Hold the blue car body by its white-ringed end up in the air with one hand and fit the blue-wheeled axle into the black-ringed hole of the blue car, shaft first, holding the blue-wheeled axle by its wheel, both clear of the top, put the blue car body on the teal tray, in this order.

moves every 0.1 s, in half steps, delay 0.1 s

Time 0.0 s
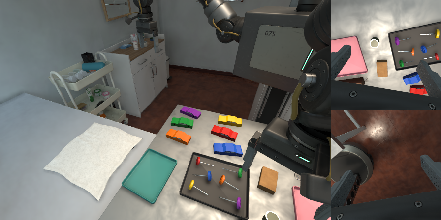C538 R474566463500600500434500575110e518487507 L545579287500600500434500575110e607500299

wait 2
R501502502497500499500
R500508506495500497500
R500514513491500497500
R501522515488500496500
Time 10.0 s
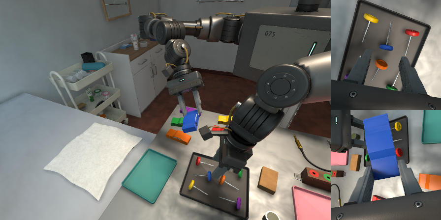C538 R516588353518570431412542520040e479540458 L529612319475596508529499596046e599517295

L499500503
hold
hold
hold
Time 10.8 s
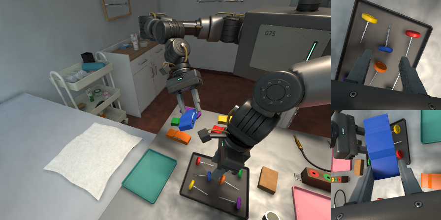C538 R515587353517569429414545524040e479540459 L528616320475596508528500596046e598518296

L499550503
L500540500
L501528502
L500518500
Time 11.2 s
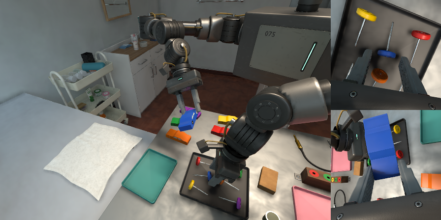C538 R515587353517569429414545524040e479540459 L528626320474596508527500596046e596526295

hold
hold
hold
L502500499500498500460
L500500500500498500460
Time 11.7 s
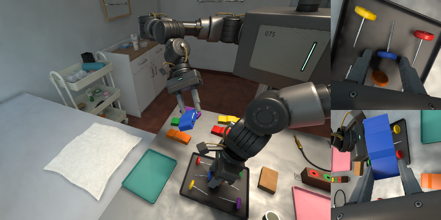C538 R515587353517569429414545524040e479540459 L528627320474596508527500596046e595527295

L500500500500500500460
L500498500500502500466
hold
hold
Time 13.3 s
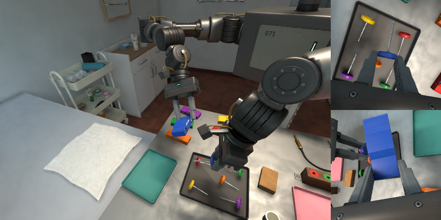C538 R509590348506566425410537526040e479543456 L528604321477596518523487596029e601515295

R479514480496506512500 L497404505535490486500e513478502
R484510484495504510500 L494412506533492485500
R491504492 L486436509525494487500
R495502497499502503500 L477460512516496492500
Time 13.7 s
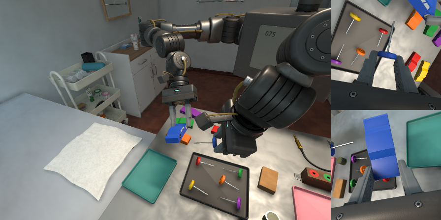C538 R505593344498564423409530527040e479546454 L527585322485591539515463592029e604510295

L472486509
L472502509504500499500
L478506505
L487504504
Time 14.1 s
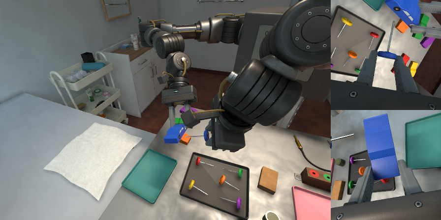C538 R505594344497564423409530528040e479546453 L522582324487589544513457589029e598511300

L492502503
hold
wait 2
L501500502
L497502505
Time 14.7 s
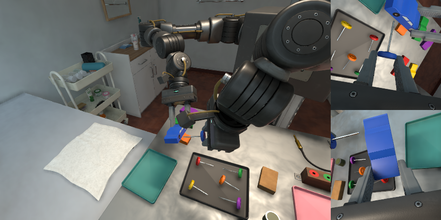C538 R505593344497564423409530528040e479546453 L520583324487589544513457589029e596511301

L492502507
L489502506
L489504504
L491504503
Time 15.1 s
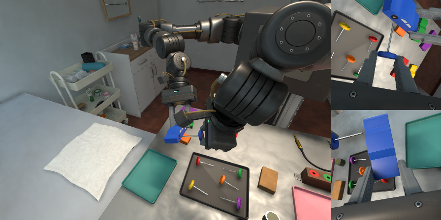C538 R505594344497564423409530528040e479546453 L519583325487589544513457589029e594512303

L491504503
L491502503
L489502504
L489504504
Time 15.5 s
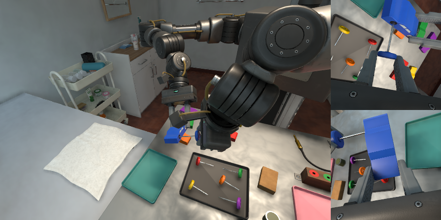C538 R505594344497564423409530528040e479546453 L517584326487589544513457589029e593513304

L491504503
L491504503
L491502503
L489502504
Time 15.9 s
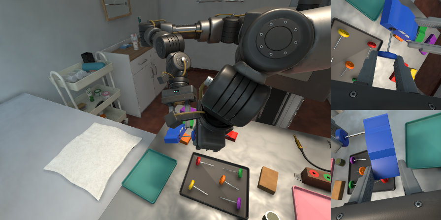C538 R505594344497564423409530528040e479546453 L514585327487589544513457589029e590514306

L489502504
L489504504
L491504503
L489504504
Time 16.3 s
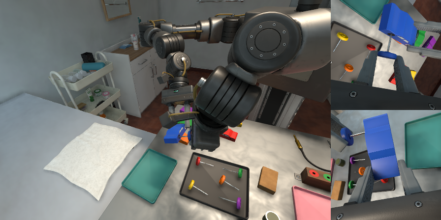C538 R505594344497564423409530529040e479546453 L512586327487589544513457589029e588515308

L487504504
R502498499500498500500 L504498501
hold
R504498499
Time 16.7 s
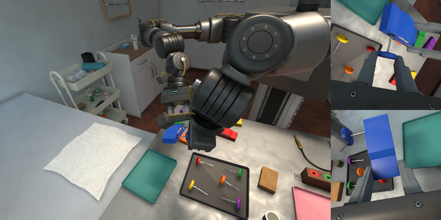C538 R504594345496564423409530530040e479546453 L511586327488589544513457589029e587515309

L500500500
hold
hold
hold
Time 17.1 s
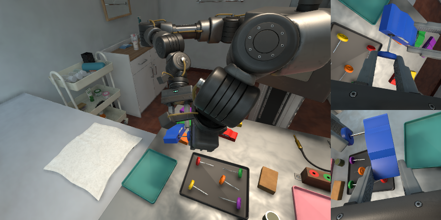C538 R504594344497564423409530529040e479546453 L512586327487589544513457589029e588515308

L500498500500502500500
L496500501
L492502503499502498500
L491502503
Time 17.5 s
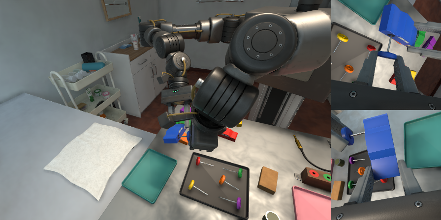C538 R504594344497564423409530529040e479546453 L512586327487589544514457589029e587515309

L491502503
L491502503
L491504503
L489504504
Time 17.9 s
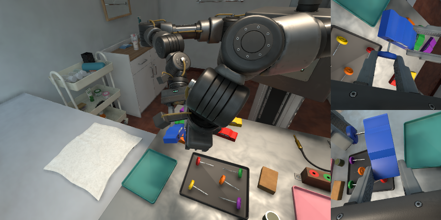C538 R504594344497564423409530529040e479546453 L510586328488589544514457589029e585516312

L489504504
L491502503
L491502503
L491502503
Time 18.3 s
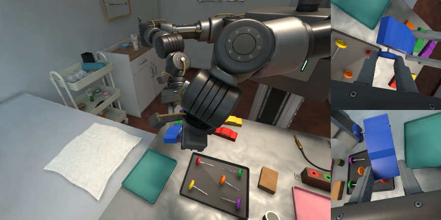C538 R504594344497564423409530529040e479546453 L507587329489589544514457589029e583518314

L491502503
L492502503
L498500501
hold
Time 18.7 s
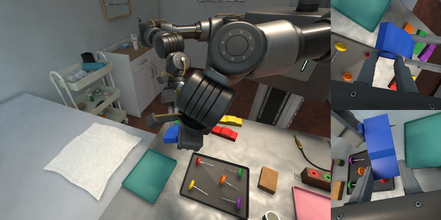C538 R504594344497564423409530529040e479546453 L505588329489589544514457589029e581519317

hold
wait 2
L500500500500500500517
hold
hold
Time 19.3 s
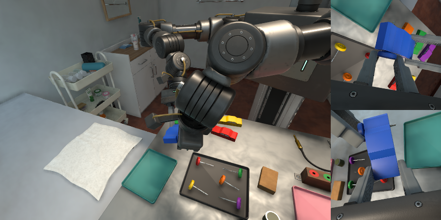C538 R504594344497564423409530529040e479546453 L505588329489589544514457589029e581519316

hold
hold
hold
L504496499
L511488494
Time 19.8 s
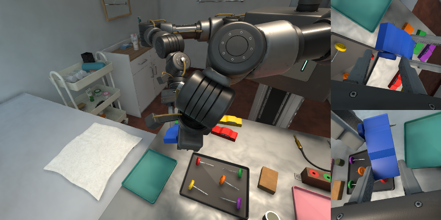C538 R504594344497564423409530529040e479546453 L505588329489589544514457589046e581519316

L520476485
L532462477
R497504497501502502500 L539448470
R490510495504504501500 L542436467
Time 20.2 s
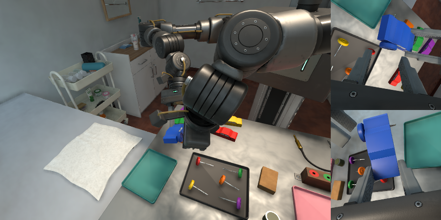C538 R504594344497564423409530529040e479546453 L510582326488589544514457589046e587513312

R475524489513506502500 L537438471
R458538482520508504500 L527450479
R445554474527510506500 L514466485
R433566469532512506500 L506484492
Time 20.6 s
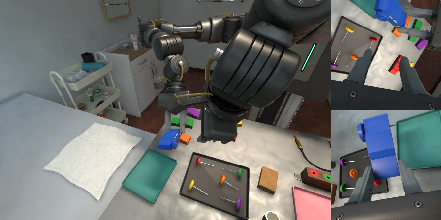C538 R499599342493570429410526535040e479545448 L517571321488589544514457589046e592507310

R434570471532512506500 L501496497
R444568476529512505500e521500424
R459562484520510504500e519508441 Le502498499
R473556490511506503500e508518461
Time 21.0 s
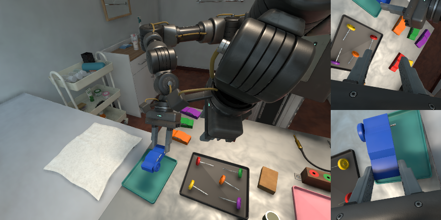C538 R486613336486584447412514546040e482545432 L517569319488589544514457589046e592506310

R488544496505502503500
R498532501
R498514501
R500506500
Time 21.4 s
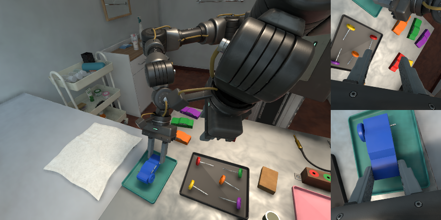C538 R483623335483586452413510549040e484549427 L517569320489589544514457589046e593505310

hold
hold
hold
R501502502
R501506502
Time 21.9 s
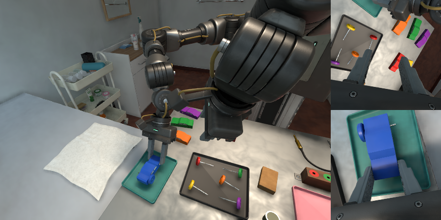C538 R483623335483586452413510549040e484550427 L517569319488589544514457589046e593505310

R500510500
R500510500
R502510499
R500510500
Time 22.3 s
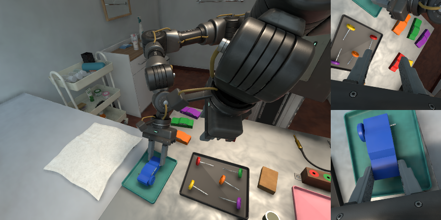C538 R483625335483586452413510549040e484551427 L517569319488589544514457589046e593505310

R500512500
R500512500
R500508500
R500500500
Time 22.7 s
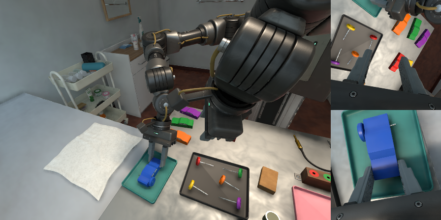C538 R483627335483586452413510549040e484552427 L517569320488589544514457589046e593505310

hold
R500500500
hold
hold
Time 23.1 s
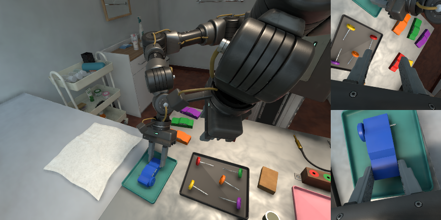C538 R483627335483586452413510549040e484552427 L517569319489589544514457589046e593505310

hold
hold
R500500500500500500514
hold
hold
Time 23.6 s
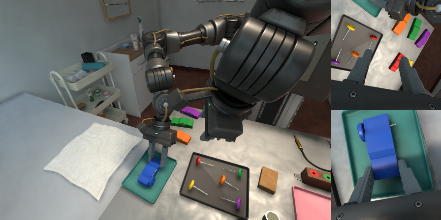C538 R483627335483586452413510549041e484552427 L517569320488589544514457589046e593505310

hold
R500494500
R500484500
R500468500
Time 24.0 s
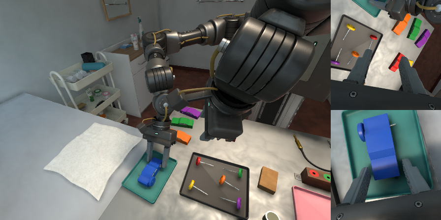C538 R483627335483586452413510549054e484552427 L517569320488589544514457589046e593505310

R503444501
R503426501
R500420500
R499428498e504448499
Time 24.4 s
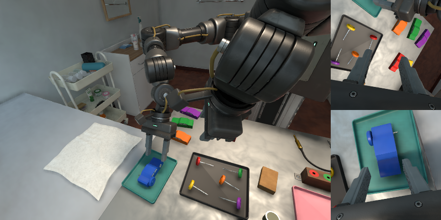C538 R483614335483586452413510549054e484544428 L517569320489589544514457589046e593505310

R500448500e504458499
R502470499e502480499
R500486500
hold
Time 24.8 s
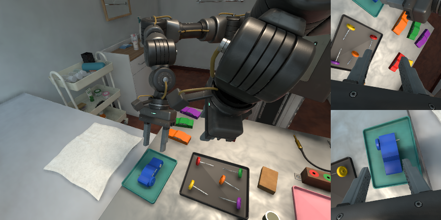C538 R483605335483586452413510549054e484539428 L517569319488589544514457589046e593505310

hold
hold
hold
hold
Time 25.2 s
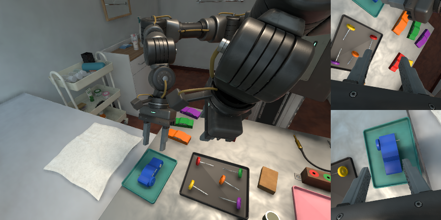C538 R483605335483586452413510549054e484538428 L517569320489589544514457589046e593505310

hold
hold
hold
hold
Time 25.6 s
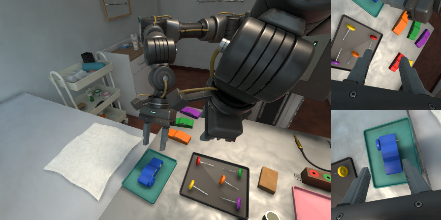C538 R483605335483586452413510549054e484538428 L517569320488589544514457589046e593505310

done
